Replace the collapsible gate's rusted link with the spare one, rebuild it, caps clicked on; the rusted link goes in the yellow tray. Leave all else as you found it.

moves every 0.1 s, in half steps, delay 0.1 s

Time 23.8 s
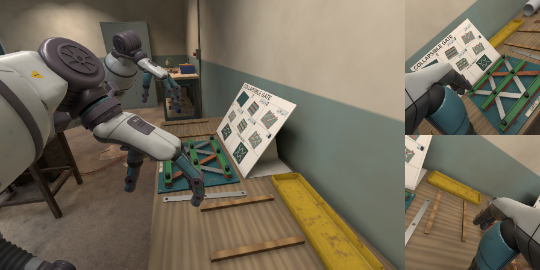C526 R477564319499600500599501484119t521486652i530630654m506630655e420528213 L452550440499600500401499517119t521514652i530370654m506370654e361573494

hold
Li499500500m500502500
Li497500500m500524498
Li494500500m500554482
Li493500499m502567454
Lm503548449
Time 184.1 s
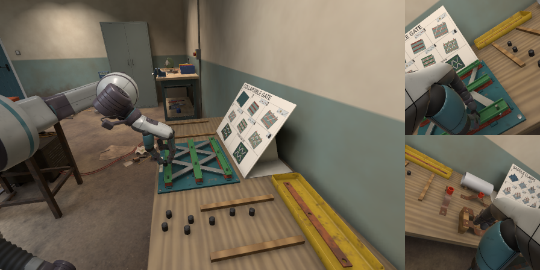C526 R451563262500600500599500484119t521486652i530630654m506630655e372537167 L463589389507600501402507483000t521456653i524426655m508445580e382544489

L482500623
L482500623
L482500621
L485502613502498500500
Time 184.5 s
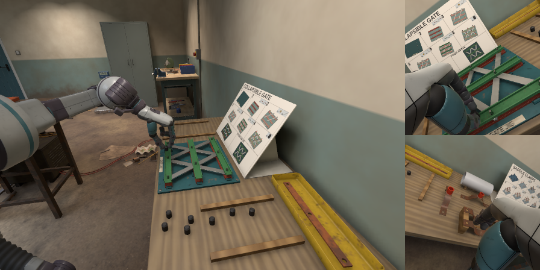C526 R451563262500600500599500484119t521486652i530630654m506630655e372537167 L459589416507600501402507483000t521456653i524426655m508445579e353559497

L487504601
L491506574e434532503
L494506545e456514502
L497504521
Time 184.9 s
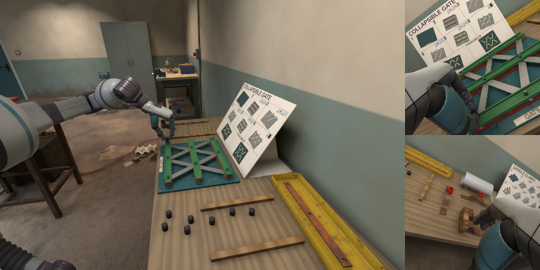C526 R451563262499600500599500484119t521486652i530630654m506630655e372537167 L456590433507600501402507483000t521456653i524426655m508445579e338566497

hold
Lt503490497
hold
hold
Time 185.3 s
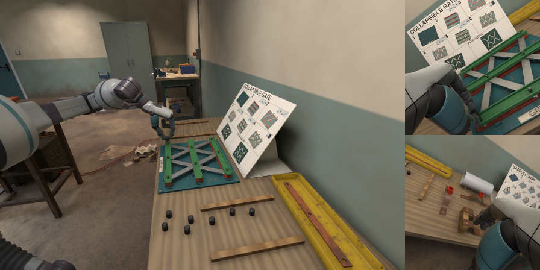C526 R451563262499600500599501484119t521486652i530630654m506630655e372537167 L456590434507600501402507483000t521456653i524426655m508445579e338567497

L500504498
L502508498500502500500
L502508498
L500506500
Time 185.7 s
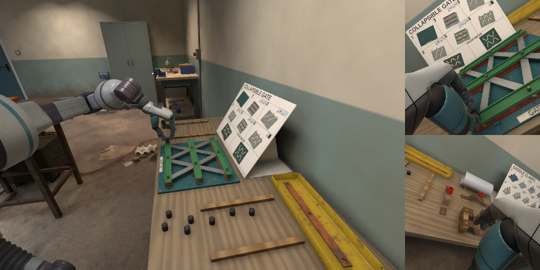C526 R451563262499600500599501484119t521486652i530630654m506630655e372537167 L456592433507600501402507484000t522456653i524426655m508445579e337567497

L500506500
L500506500
L500506500
L500506500
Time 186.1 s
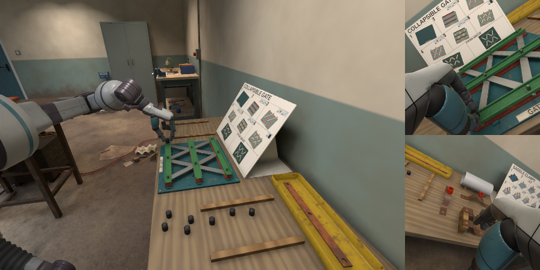C526 R451563262499600500599501484119t521486652i530630654m506630655e372537167 L456593433507600501402507483000t522456653i524426655m508445579e337567497

hold
hold
hold
L500506500t502485495i502516494
L500512500t502482494i503519493
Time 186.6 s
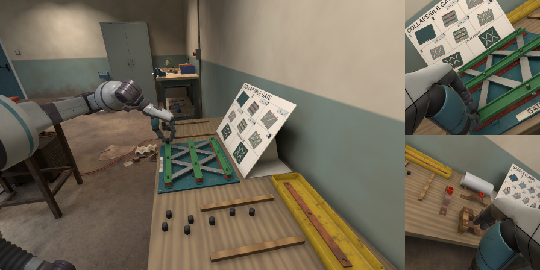C526 R451563262499600500599501484119t521486652i530630654m506630655e372537167 L456594433507600501402507483000t522456653i524426655m508445579e337567497

L500514500t503481494i504520493
L500514500
L500516502
L500518502
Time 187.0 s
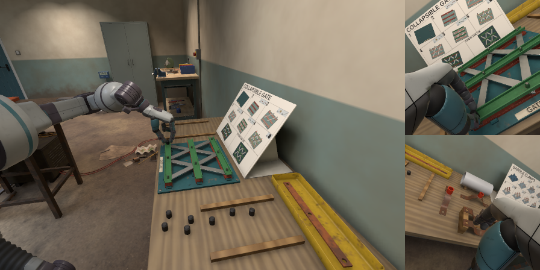C526 R451563262500600500599500484119t521486652i530630654m506630655e372537167 L456595433508600501402508483000t521456653i526427655m508445579e336567497

hold
Lt503480493
hold
hold
